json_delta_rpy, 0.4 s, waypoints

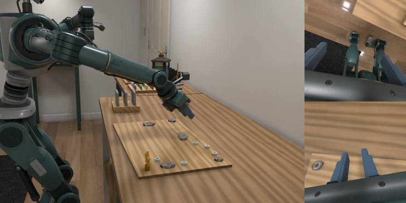R 550 -475 76, 70 12 -71, 17 -99 0, 26. L 309 170 250, 0 0 -100, 0 -100 0, 110. Base. Camera 19 -1359 387, 39 89 -25, 92 -39 2

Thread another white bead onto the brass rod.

{"right": {"position": {"x": -36.0, "y": -110.2, "z": -28.1}, "rotation": {"roll": -0.4, "pitch": 0.0, "yaw": -0.6}}, "left": {"position": {"x": 0.1, "y": -0.1, "z": 0.0}}, "base": {"forward": 0.0, "left": -0.1, "turn_left": 0.0}}
